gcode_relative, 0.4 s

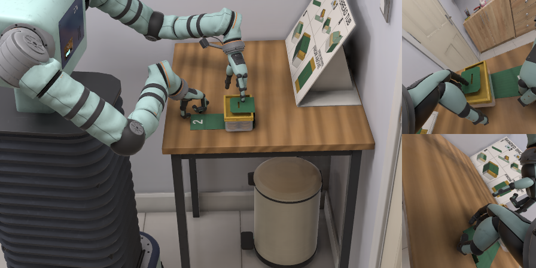R 379 133 798, 2 1 -100, 80 61 2, 15, tips 14 20 91, 14 59 92, 5 37 62. L 496 163 866, -12 -10 -99, -61 79 0, 51, tips 13 4 105, 12 -83 105, 5 -37 63. Base. Camera 689 -1441 1868, -15 80 -58, 99 15 -5

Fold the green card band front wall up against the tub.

T1 G91 G1 X0.0 Y0.0 Z0.0 A0.0 B0.0 C0.0 S14.4
T1 M100 (index) 0.0 -1.2 -1.0
T2 G91 G1 X-0.7 Y0.1 Z-0.3 A0.0 B0.0 C0.0 S50.8
T2 M100 (index) 1.0 -0.9 0.8
